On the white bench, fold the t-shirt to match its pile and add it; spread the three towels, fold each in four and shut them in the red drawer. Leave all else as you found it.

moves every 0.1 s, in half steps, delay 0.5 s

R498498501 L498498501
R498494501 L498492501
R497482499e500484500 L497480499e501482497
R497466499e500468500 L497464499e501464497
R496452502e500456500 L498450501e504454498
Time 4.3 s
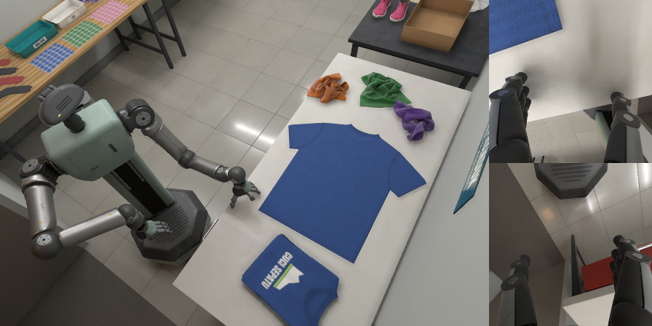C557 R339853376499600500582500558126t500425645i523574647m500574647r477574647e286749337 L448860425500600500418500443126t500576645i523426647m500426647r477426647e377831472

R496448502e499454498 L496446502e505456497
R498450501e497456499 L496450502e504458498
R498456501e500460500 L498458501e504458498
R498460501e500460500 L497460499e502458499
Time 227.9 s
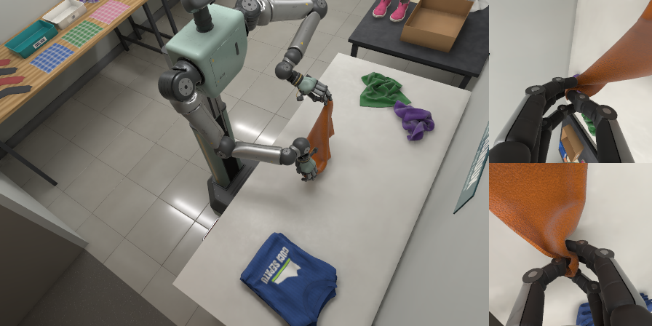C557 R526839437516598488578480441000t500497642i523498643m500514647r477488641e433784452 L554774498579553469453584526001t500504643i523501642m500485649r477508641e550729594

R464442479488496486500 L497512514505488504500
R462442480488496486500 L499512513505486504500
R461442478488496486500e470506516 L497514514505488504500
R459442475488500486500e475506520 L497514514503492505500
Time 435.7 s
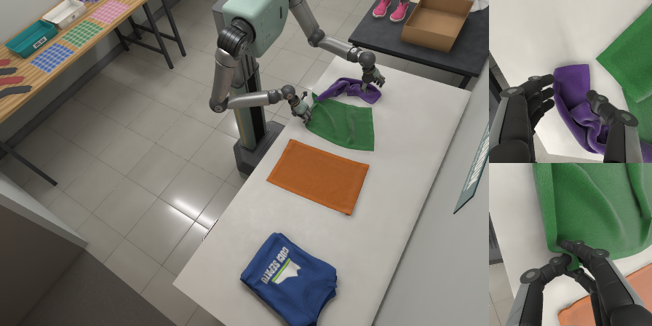C557 R537854538543590496577461449000t500493642i523495644m500511649r477493641e423800533 L632838570527596510417528452050t500535645i523467647m500467647r477467647e559798633

hold
hold
L498496501500500500500
L498498501
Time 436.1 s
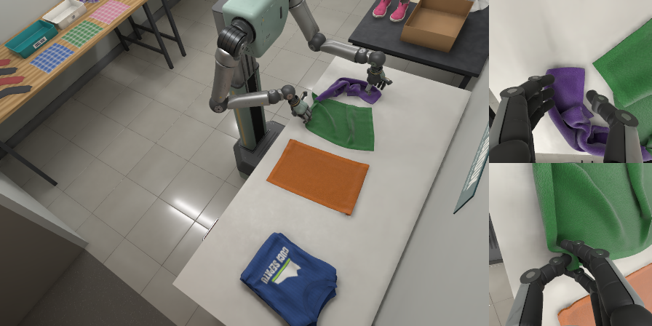C557 R537854538543590496577461449000t500493642i523495644m500511649r477493641e423800533 L634842568509599507421511440050t500535645i523467647m500467647r477467647e559796623

hold
hold
hold
L499498503
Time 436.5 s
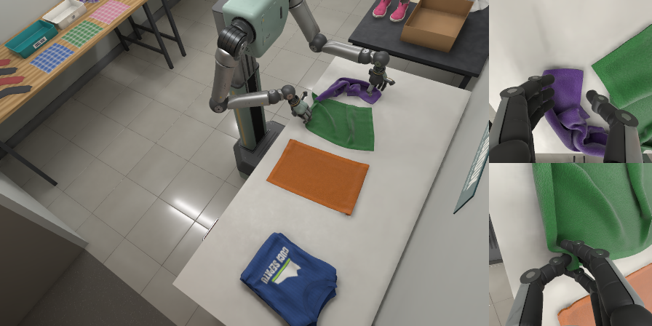C557 R537854538543590496577461449000t500493642i523495644m500511649r477493641e423800533 L634842568507600506422510438050t500535645i523467647m500467647r477467647e560795621

hold
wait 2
L497512502
L495526503
L495536503
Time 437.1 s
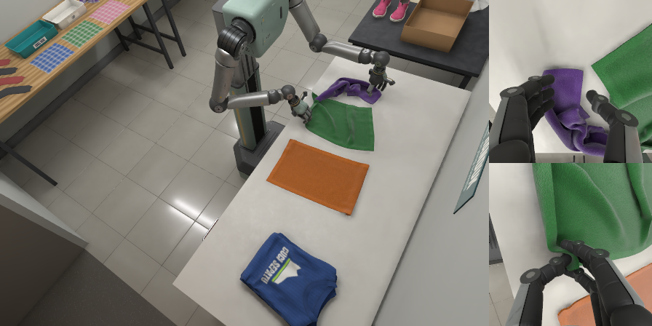C557 R537854538543590496577461449000t500493642i523495644m500511649r477493641e423800533 L634843568507600506422510438050t500535645i523467647m500467647r477467647e560795621

L495542503
L493546505498502501500
L493544505
L495538503
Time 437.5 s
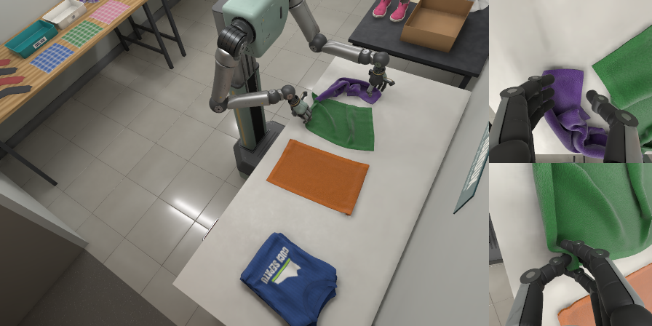C557 R537854538543590496577461449000t500493642i523495644m500511649r477493641e423800533 L634846568507600506422510438050t500535645i523467647m500467647r477467647e559796621

L495530503
L497514502
hold
hold
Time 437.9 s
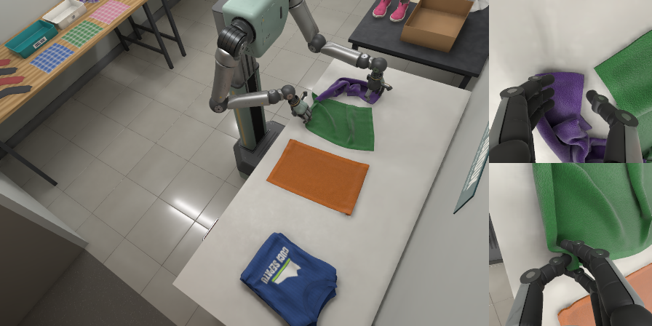C557 R537854538543590496577461449000t500493642i523495644m500511649r477493641e423800533 L633857569507600506421509439050t500535645i523467647m500467647r477467647e558796622

hold
hold
L499500503
hold
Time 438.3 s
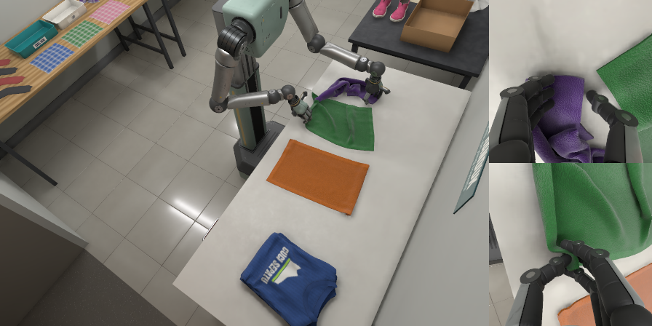C557 R537854538543590496577461449000t500493642i523495644m500511649r477493641e423800533 L633860569507600506421509439050t500535645i523467647m500467647r477467647e557797622

L498502501
hold
L500500500
hold
L498502501
Lr500500499
